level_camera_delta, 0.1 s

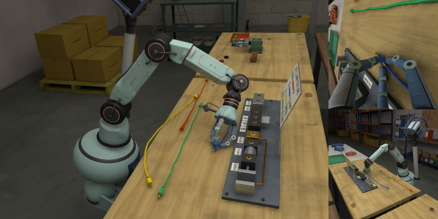R 155 689 1024, -40 68 -61, 37 73 57, 17, tips 0 -18 147, 15 7 145, -15 6 145. Base. Camera 706, -3 46 89, 100 8 0

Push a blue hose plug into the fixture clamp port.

R500502500500500500498t500503500i497500501m503500501 B500500500
